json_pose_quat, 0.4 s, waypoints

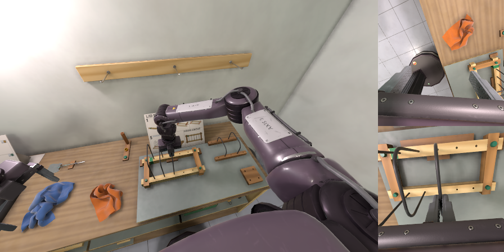R 530 -96 214, 0 0 -100, -16 -99 0, 5. L 398 327 429, 0 0 -100, 84 -54 0, 110. Base. Camera 132 -30 824, 65 -28 -70, -39 -92 0
{"right": {"position": [0.530, -0.096, 0.214], "rotation": [0.000, -0.997, 0.083, 0.001], "gripper": 0.005}, "left": {"position": [0.398, 0.327, 0.429], "rotation": [0.000, 0.878, 0.479, -0.001], "gripper": 0.110}, "base": [0.000, 0.000, 0.000]}

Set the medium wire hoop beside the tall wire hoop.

{"right": {"position": [0.530, -0.096, 0.212], "rotation": [-0.001, -0.996, 0.085, -0.001], "gripper": 0.000}, "left": {"rotation": [0.000, 0.878, 0.478, 0.001]}}
